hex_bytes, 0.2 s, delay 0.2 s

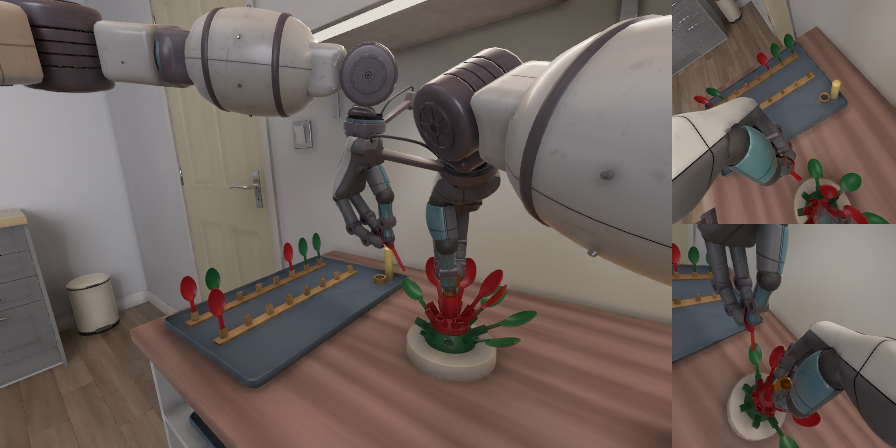R 154 190 453, 0 100 1, 36 -1 93, 17, tips 21 39 153, 33 75 155, 9 78 154. L 70 150 541, 36 90 -24, 67 -43 -60, 0, tips 22 -50 152, 33 -63 154, 9 -63 154. Base. Camera 323, -2 23 97, 100 7 0

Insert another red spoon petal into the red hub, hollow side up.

800800800800800800FB98008008008008008008008008007F68018737F07FA808FF4800800800800800800800800800800800800
